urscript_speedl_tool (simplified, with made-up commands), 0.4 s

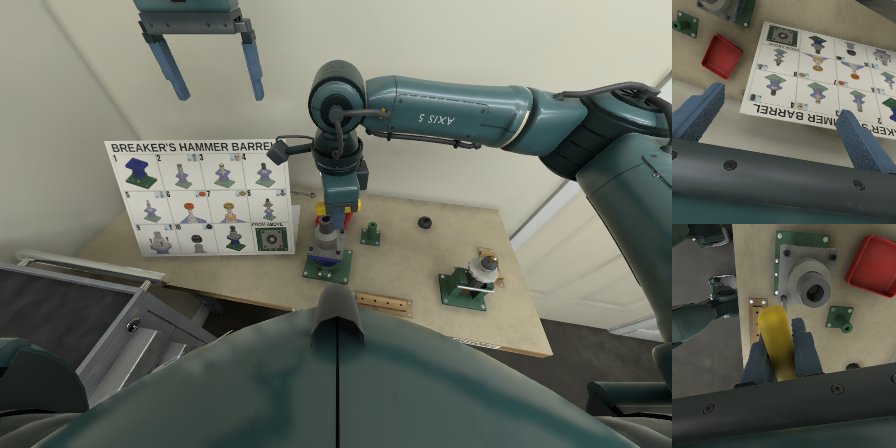R 1 316 281, 0 100 2, -12 -2 99, 17. L -182 141 393, 0 100 0, -100 0 0, 110. Base. Head 0 50. Camera 548, 0 77 64, 100 0 0

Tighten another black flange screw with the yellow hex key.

right: speedl(in_tool([-0.002, -0.004, 0.000, 0.02, 0.01, -2.04]), a=5)
right: rq_move(254)
left: speedl(in_tool([0.000, 0.000, 0.000, 0.00, 0.00, 0.00]), a=5)
left: rq_move(0)
set_base([0.000, 0.000, 0.000])
set_head([0.00, 0.00])
